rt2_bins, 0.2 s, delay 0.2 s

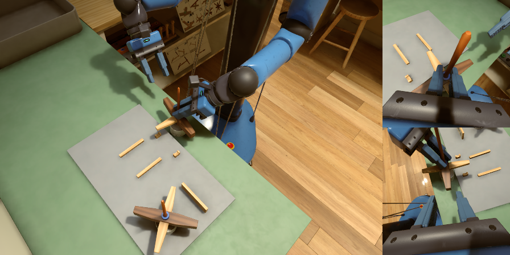R 400 -66 146, 22 60 -77, 94 -35 0, 42. L 449 51 106, 37 -64 -67, -86 -50 0, 18. Base. Camera 816 327 724, -46 -29 -84, -57 82 4

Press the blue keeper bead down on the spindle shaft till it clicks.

0 128 128 128 128 128 128 142 128 129 126 128 128 128 159 128 128 128
